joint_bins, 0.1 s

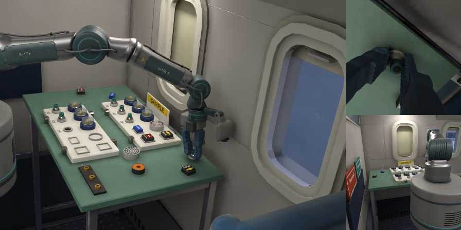R joints 23 72 43 -6 60 139, 736 -332 22, 4 -12 -99, 34 -93 13, 23. Torso joints 159. Base. Camera -18 -1403 755, 47 78 -41, 88 -47 9

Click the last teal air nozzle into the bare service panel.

128 126 130 128 128 127 43 128 128 128 128
